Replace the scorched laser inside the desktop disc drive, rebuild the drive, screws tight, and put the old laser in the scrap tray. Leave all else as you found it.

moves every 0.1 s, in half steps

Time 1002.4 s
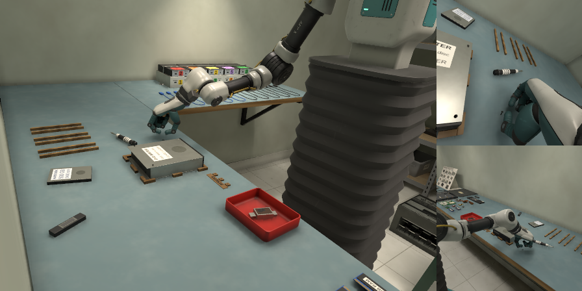C523 R462601500496600497401495488003t518534606i518560607m506543574r490540566l479539559e558542542

R498498500494430499500
R498498500496430500500
R498500500496432498500
R498502498496436496500
R498502498498438496500
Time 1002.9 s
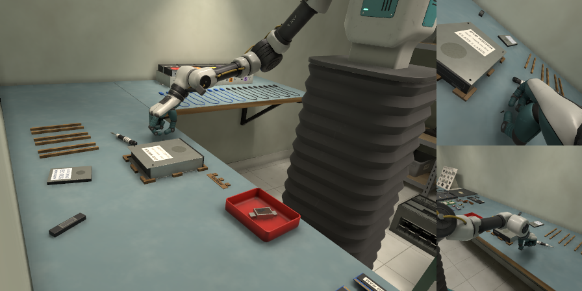C523 R462601500501600493426496433003t518534606i518560607m506543574r490540566l479539559e550533553

R498502498498438496500
R498502498498436496500
R498502496496432496500
R499500494496432496500
R499500494496436498500
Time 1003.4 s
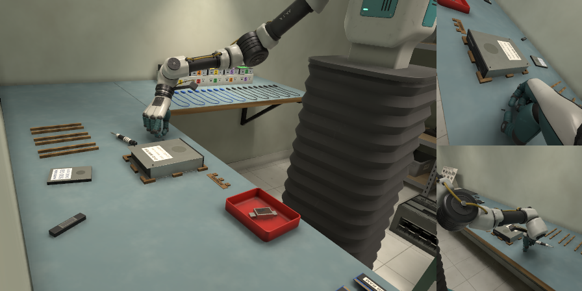C523 R461603499508599493476495403003t518534606i518560607m506543574r490540566l479539559e535528545

R501500494498444498500
R502498496500466498500
hold
hold
R506496501500500500500
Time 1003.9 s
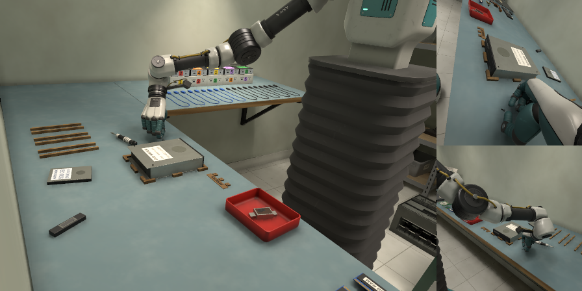C523 R461603499510599495496495400003t518534606i518560607m506543574r490540566l479539559e527525533

hold
hold
R506502497500502500500
R508508497500504500500
R508508499
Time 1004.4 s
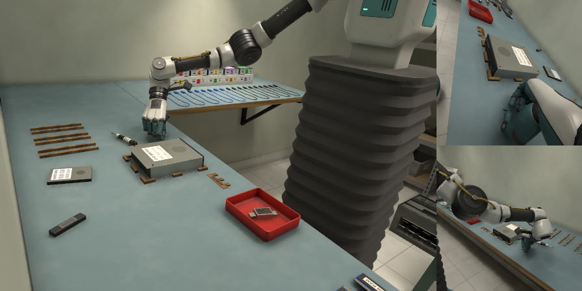C523 R462605498511599494495495400003t518534606i518560607m506543574r490540566l479539559e527526534

R506504499
R504500498
R502500500
R502498500
hold
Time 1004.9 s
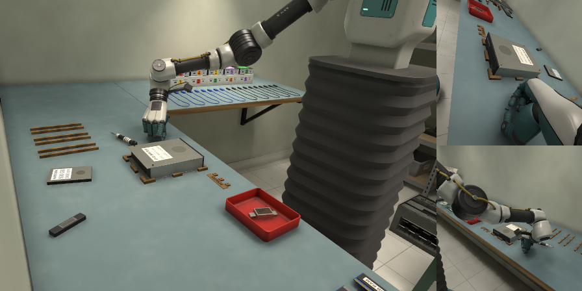C523 R462606498511599494495495400003t518534606i518560607m506543574r490540566l479539559e527526532

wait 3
R502494498
hold
R502496498
R502498498
hold
hold
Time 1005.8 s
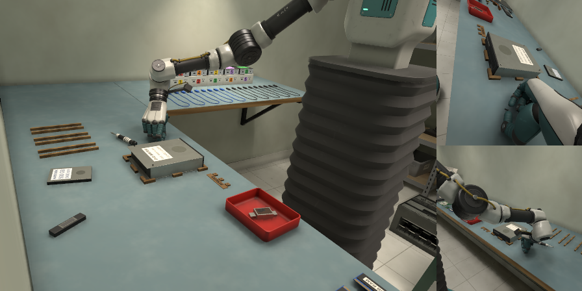C523 R462606498510599494495495400003t518534606i518560607m506543574r490540566l479539559e527526532

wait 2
R502498498
hold
R504496498
hold
R504496500t499500500
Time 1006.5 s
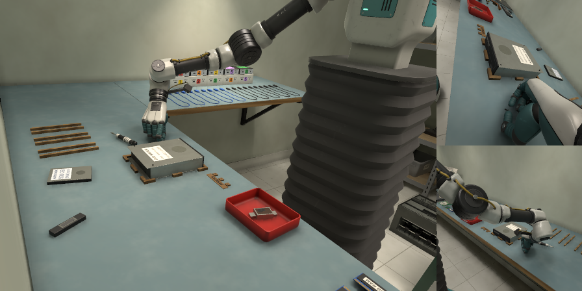C523 R462606498510599494495495400003t517534606i518560607m506543574r490540566l479539559e527526532

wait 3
Ri500499500
Rt500504500i500496500
hold
Ri500495500
Rt500502500i500495500
Ri500495500
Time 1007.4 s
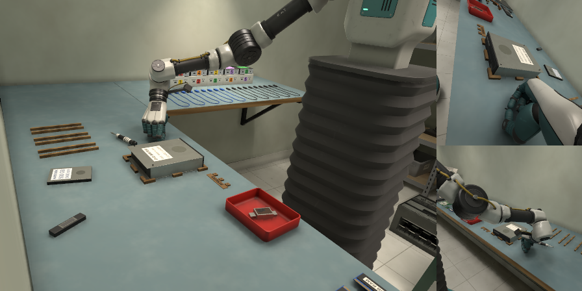C523 R462606498510599494495495400000t517538606i519555608m506543574r490540566l479539559e527526532

Rt500497500i500499500
Rt500500499i500498498m500500499r500500499l500500499
Rm500500497r500500497l500500497
Rt501503499i501497499m500500497
Rm500500497r500500497l501500497
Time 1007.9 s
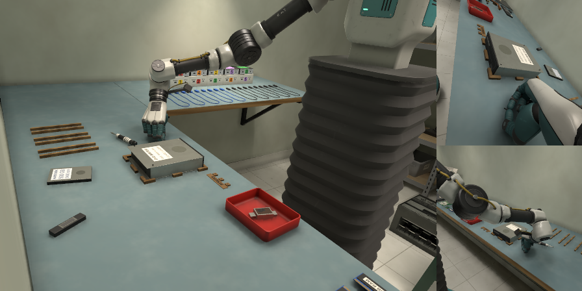C523 R462606498510599494495495400000t517538606i519552607m507543571r491540563l479539557e527526532

R504496498m500500497r499500497l501501498
R504498498r499501498
Ri500498499m500501498r500501498l500501499
Rt500502500r500501499
Rr500501499
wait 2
